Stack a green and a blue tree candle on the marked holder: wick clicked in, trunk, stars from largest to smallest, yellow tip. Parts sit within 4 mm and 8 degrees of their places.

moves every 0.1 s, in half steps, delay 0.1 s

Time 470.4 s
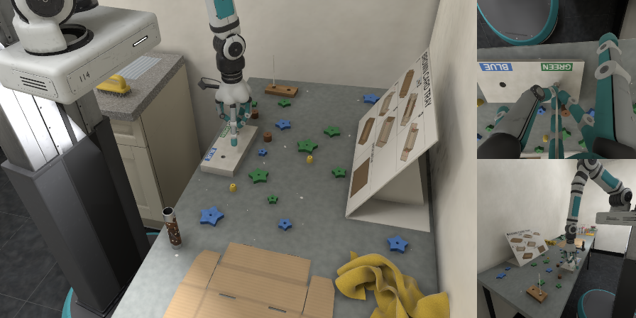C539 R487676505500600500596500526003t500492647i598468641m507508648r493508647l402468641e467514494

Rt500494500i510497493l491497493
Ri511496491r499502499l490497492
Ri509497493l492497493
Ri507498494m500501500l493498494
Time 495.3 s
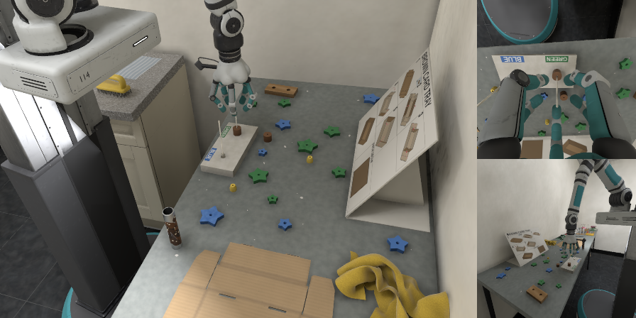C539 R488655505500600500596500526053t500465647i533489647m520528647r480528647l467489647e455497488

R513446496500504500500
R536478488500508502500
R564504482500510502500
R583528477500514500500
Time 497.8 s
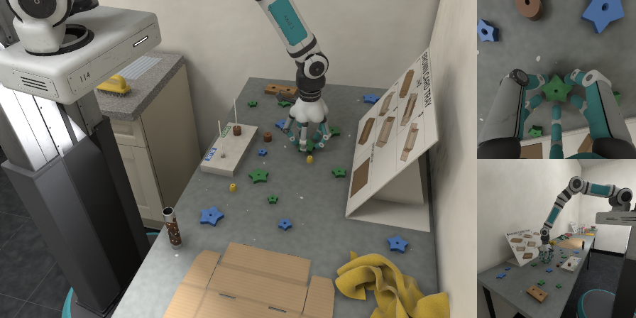C539 R540687490499600500600501497054t500465647i533489647m521528647r480528647l467489647e483540478

R498510500t500506500i495502500m497496500r503495500l505502500
R498502500m497496500
Rt500506500i495502500m497496500r503496500l505502500
Rt500501499i499500499m499499499r501499499l501500499
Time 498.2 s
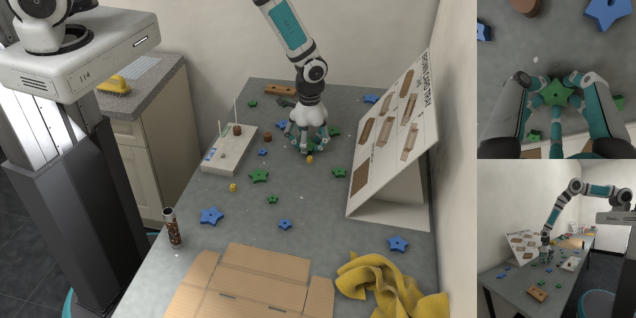C539 R540689491500600500600500497045t500470647i529490647m518525647r482524647l471491647e483541478

Rt500505498i494502498m496495498r504495498l506502498
Rt500506498i492503497m495493497r506493497l508502497
Rt500506498r505493497
R496486499i494502498
R496470499500498500500
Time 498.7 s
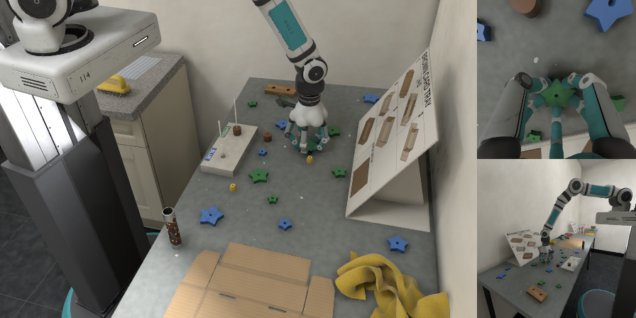C539 R540689491500600500600500497039t500473646i526492646m516523646r484523646l474492646e483541478

R489446502500490500500
R479430505500484500500
R462416508500480500500
R447412512500478500500
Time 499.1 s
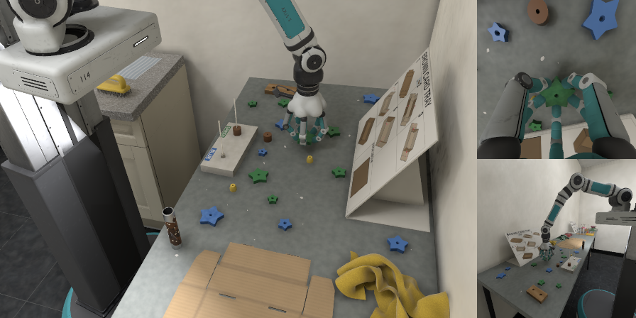C539 R538679491500600500600500504039t500473646i526492646m516522646r484523646l474492646e481532478

R437414516500476500500
R430418519500474500500
R426422521500474502500
R422426520500476502500
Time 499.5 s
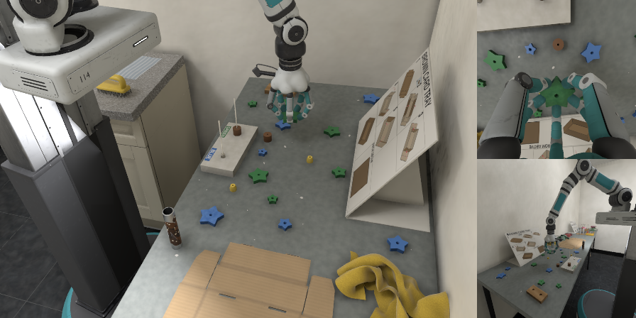C539 R523659495501600500597499523039t500473646i526492646m516522646r484522646l474492646e468508480

R420430520500476502500
R420432522500476502500
R417434523500476502500
R417436523500476500500
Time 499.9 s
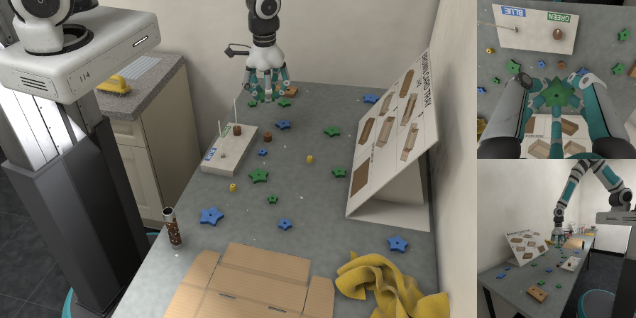C539 R509646499500600500592500538039t500473646i526492646m516522646r484522646l474492646e458496481

R424442520500478500500
R435452516500482502500
R449464512500488502500
R464474509500494502500
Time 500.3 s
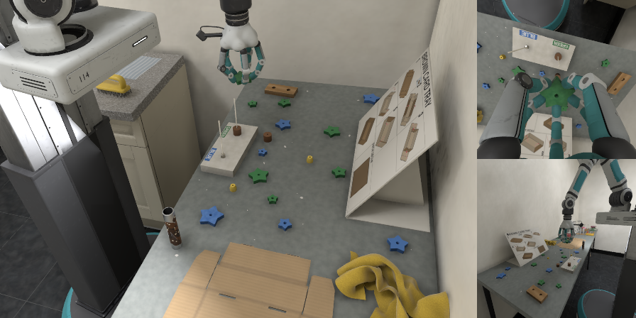C539 R492633504501600500584500554039t500473646i526492646m516522646r484522646l474492646e441484480

R477484504
R488492502
R494496499
R498498498502500500500
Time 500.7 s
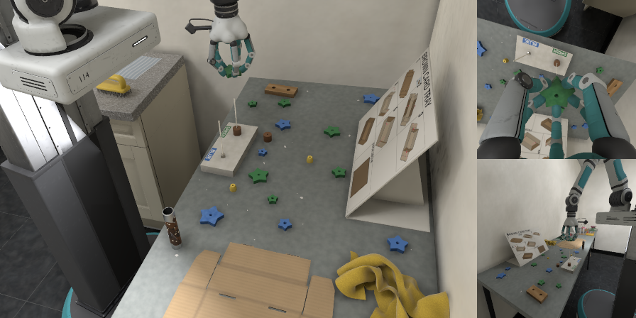C539 R488630505500600499584500555039t500473646i526492646m516522646r484522646l474492646e438482480

R498498498
hold
R498498500
hold
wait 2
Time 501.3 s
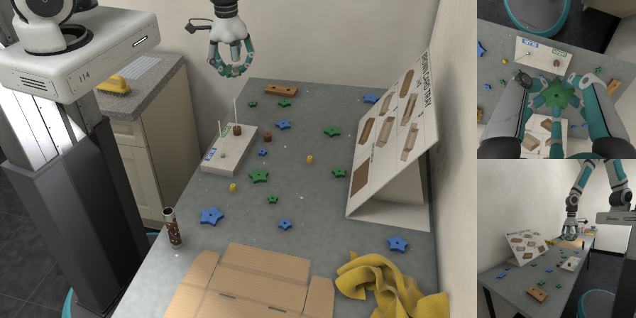C539 R488630505500600500584500555039t500473646i526492646m516522646r484522646l474492646e438482480

hold
R498516500
R498538500
R498556500
R498566498
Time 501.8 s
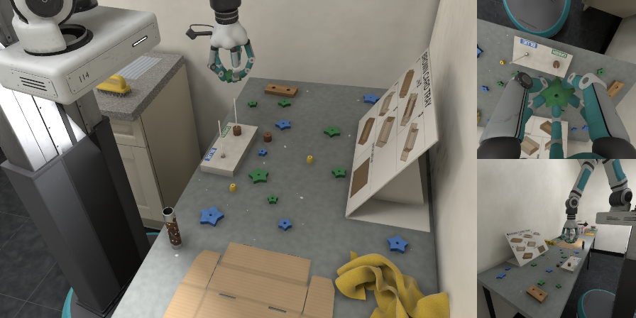C539 R488636506500600500584500555039t500473646i526492646m516522646r484522646l474492646e441484481

R496564497
R498554498i493501497
R498538500
R498524500
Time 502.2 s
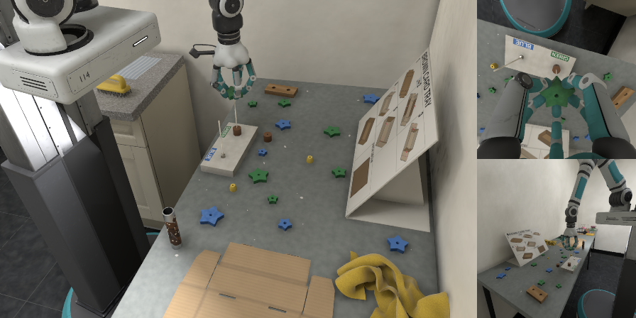C539 R488649505500600500584500555039t500473646i526491646m516522646r484522646l474492646e450492486

R496518499
R496520497
R498534498
R498548498
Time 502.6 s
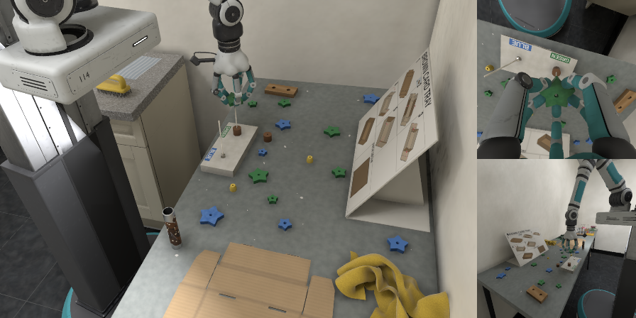C539 R488655505500600500584500555039t500473646i526491646m516522646r484522646l474491646e455497489

R498558500i494502498r503494498l506502498
R498562500
R498562500
R496560497
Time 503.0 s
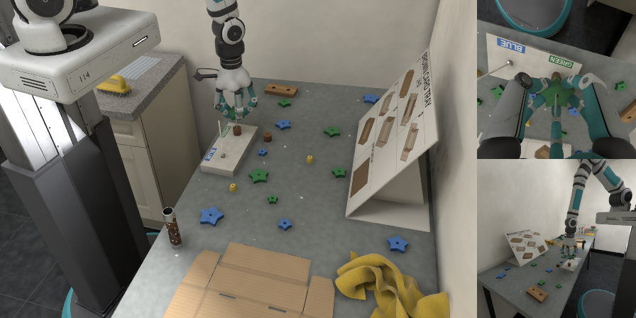C539 R488667505500600500584500555039t500473646i526491646m516522646r483522646l474491646e461505492

R496548497
R498532498t500504499i495501498m497496498r503495498l505502498
R498514500t500501499i498500499m499499499r501498499l502501499
Rt500499500i501500500m500501500r500501500l499500500
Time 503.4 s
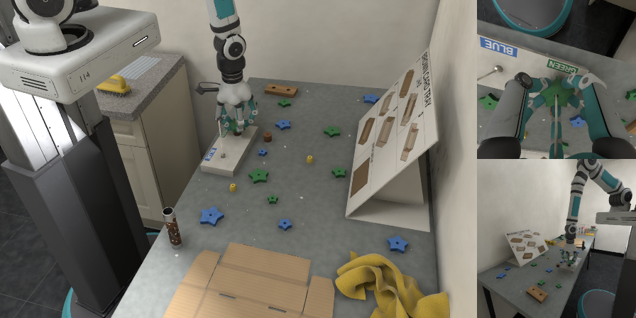C539 R488677505500600500584500555040t500472646i526491646m516523646r483522646l473491646e467515494

R498498500
Rt500499500i501500500m501501500r499501500l499500500
Rt500499500l499500500
Rt500497500i502499500m502502500r498502500l498499500
Rt500498500
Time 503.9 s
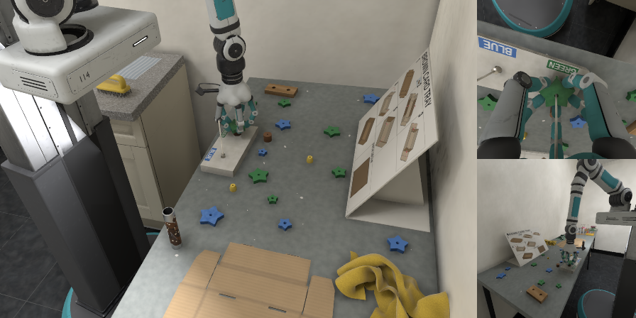C539 R488677505500600500584500555043t500471646i528491646m517524646r482524647l472491646e467515494

Rt500498500m501501500
Ri502499500l499499500
Rt500499500m500501500
Rl499500500
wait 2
R498484500t500499500i501500500m501501500r500501500l499500500
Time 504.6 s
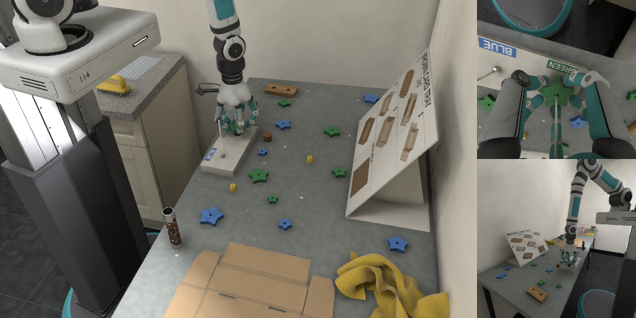C539 R488677505500600500584500555048t500468646i531490646m519526646r481526647l470490646e467515494

R498468500
R498444500
R496422497
R496404497
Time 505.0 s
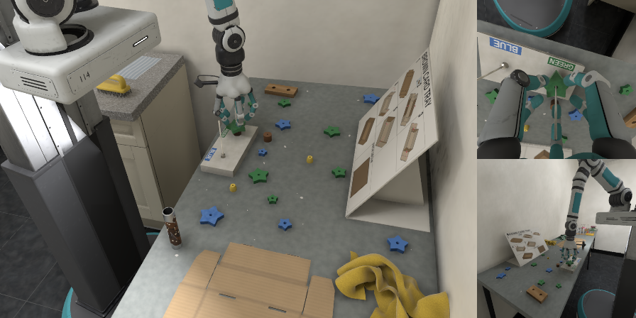C539 R488668505500600500584500555050t500467646i531490646m519527646r481526647l469490646e464509493

R498398498
R501410494500502500500
R502430484498504500500
R510462465498504502500
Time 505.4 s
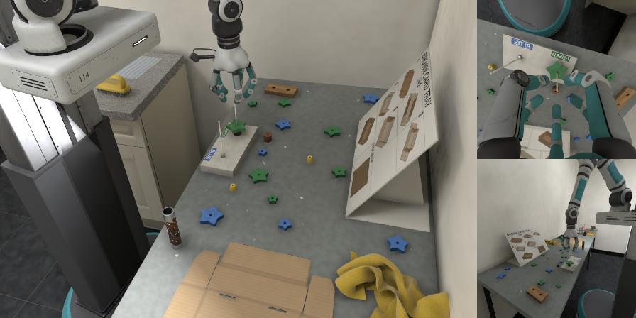C539 R488647504501600500584499554050t500467646i531490646m519527646r481527647l469490646e450491485

R517490446500506502500
R524522427500508500500
R526546415500510500500
R528560413500510500500
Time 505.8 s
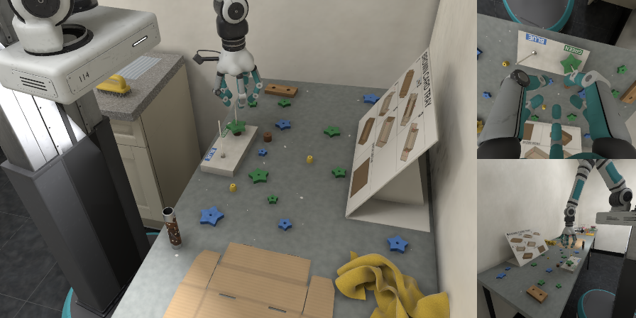C539 R492649492500600500587500550050t500467646i531490646m519527646r481527647l469490646e452491480

R526564415500510498500
R523568419498510498500
R522568423498510500500
R521564428500510500500
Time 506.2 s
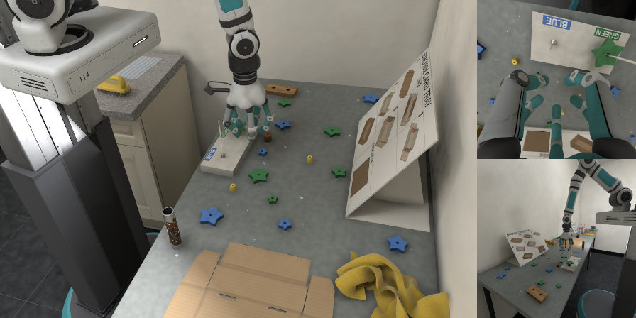C539 R498663474500600500590500543050t500467646i531490646m519527646r481527647l469490646e465502471

R518558438500510498500
R513544454498506498500
R507530467
R503518480
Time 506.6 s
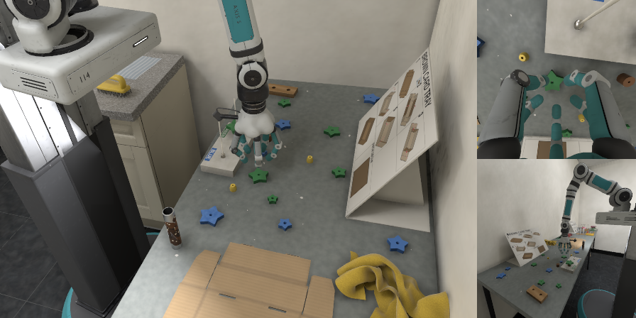C539 R502675462500600500592500538050t500467646i531490646m519527646r481527647l469490646e475514461

R500510490
R501502496
R498498498500502500500
hold
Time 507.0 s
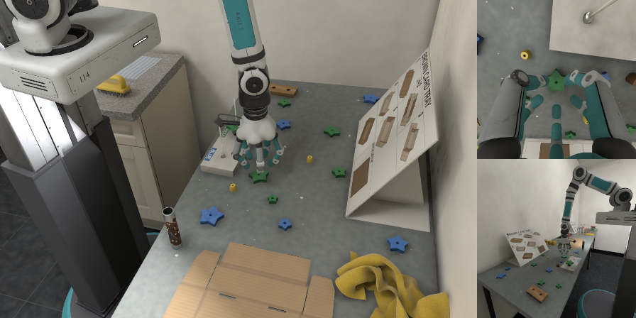C539 R502677460500600500593500538050t500467646i531490646m519527646r481527647l469490646e476516460

hold
R498514498
R498530498500498500500
R498544500
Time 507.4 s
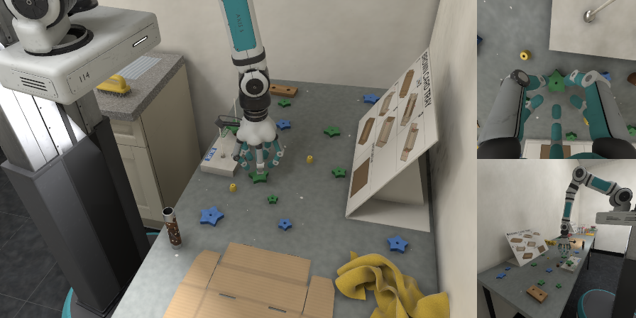C539 R502680460500600500593501538050t500467646i531490646m519527646r481527647l469490646e477519460

R498546500
R498536500
R498522500500500498500t500501500i499500500m500499500r501498500l501500500
R496510499t500505500i496501500m498496500r503496500l505501500
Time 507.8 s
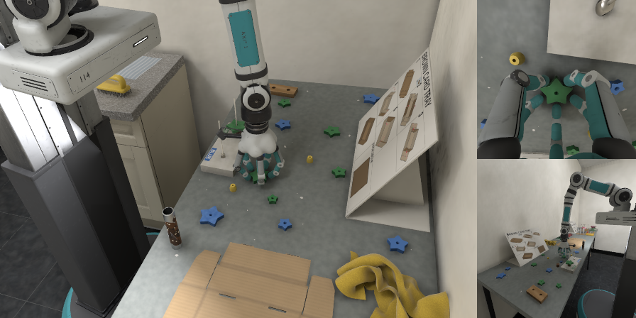C539 R503688460500600500592500538050t500467646i531490646m519527646r481526647l469490646e481526460

Rr503496500
Rt500505500i496501500m497497500r503496500l505502500
R498500500t500505500i496502500m497497500r503496500l505502500
Ri496502500m497497500
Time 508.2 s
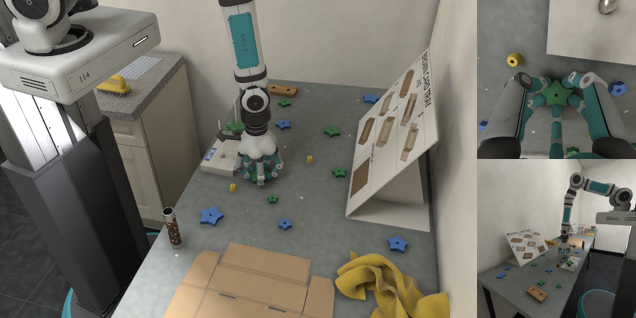C539 R502689460500600500592500538041t500472646i527491646m517524646r484523647l474491647e481526460

Rt500501500i500501500m500499500r501499500l501500500
R496498499t500503498i496501498m498496498r503495497l505502497
R496488499t500505497i494502497m496494497r505493496l507502496
R498470500500502500500
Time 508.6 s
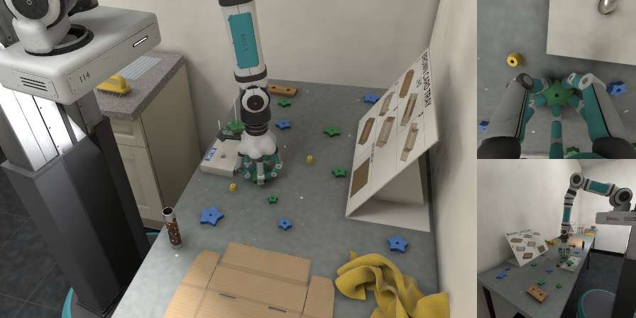C539 R502688460500600500592500538037t500474646i526492646m516522646r485521646l476492646e481526460

R494442509500508500500
R491422521500514500500l505502498
R486410536500518500500
R480408551500518500500
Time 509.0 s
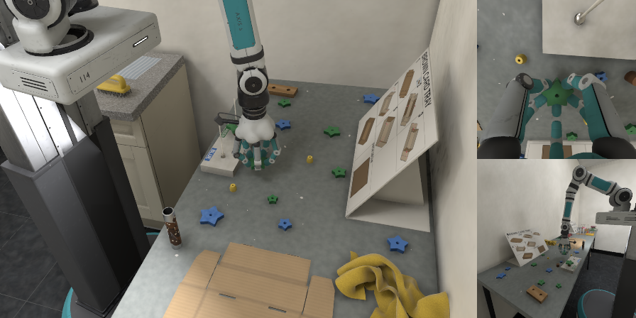C539 R501676463500600500595500531036t500475646i525492646m516521646r485521646l476492646e476516462

R476410563500518500500
R475416569500520500500
R474420573502520500500
R474422575502520502500
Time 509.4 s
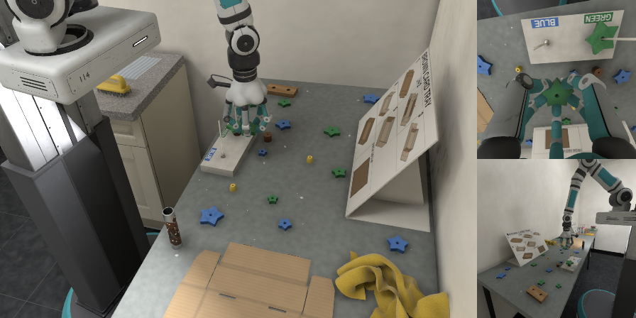C539 R497657477501600499598499517036t500475646i525492646m516521646r485521646l476492646e464500470

R471426579502520502500
R471430579500520500500
R474436575500518500500
R475444567502516502500
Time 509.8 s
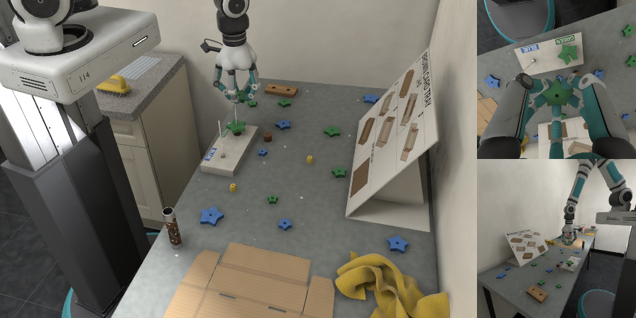C539 R491640496501600499600499501036t500475646i525492646m516521646r485521646l476492646e447487479

R480458551502512502500
R486470536502506500500
R493482521
R494490511
